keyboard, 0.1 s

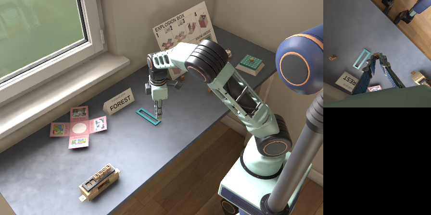R -14 978 932, 0 100 0, 18 0 -98, 15. Base. Camera 1108, 0 71 70, 100 0 0

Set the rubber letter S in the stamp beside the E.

> a17 s20 q3 x15
